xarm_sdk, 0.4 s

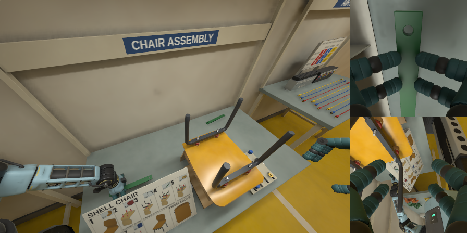R 272 -342 1219, -7 45 -89, -99 -16 0, 55, tips 18 -36 131, 19 36 131, -19 36 131, -19 -36 131. L 290 314 765, 0 0 -100, 89 46 0, 13, tips 19 14 107, 19 -15 108, -19 -15 108, -19 14 107. Base. Camera 134 7 1504, 72 6 -69, 8 -100 0
right.set_servo_cartesian([272.3, -342.2, 1219.4, 180.0, 26.9, -81.1])
right.set_gripper_position(421)
right.move_thumb(18.5, -35.7, 131.2)
right.move_index(18.6, 35.9, 131.1)
right.move_middle(-18.6, 35.8, 131.0)
right.move_ring(-18.6, -35.7, 131.4)
left.set_servo_cartesian([289.7, 314.1, 764.6, -180.0, -0.3, 117.3])
left.set_gripper_position(101)
left.move_thumb(18.5, 14.4, 106.5)
left.move_index(18.6, -15.1, 107.5)
left.move_middle(-18.6, -15.0, 107.5)
left.move_ring(-18.6, 14.5, 106.8)
base.move(0.0, 0.0, 0.0)

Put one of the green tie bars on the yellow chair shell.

right.set_servo_cartesian([272.2, -342.4, 1219.4, 180.0, 26.9, -81.0])
right.set_gripper_position(423)
right.move_index(18.6, 36.2, 131.1)
right.move_middle(-18.6, 36.0, 131.0)
right.move_ring(-18.6, -35.9, 131.4)
left.set_servo_cartesian([295.7, 317.8, 782.6, -179.8, -0.3, 117.3])
left.set_gripper_position(0)
left.move_thumb(18.5, 3.4, 98.4)
left.move_index(18.6, 1.9, 92.6)
left.move_middle(-18.6, 2.0, 91.5)
left.move_ring(-18.6, -1.5, 93.5)
base.move(0.1, 0.1, 0.0)
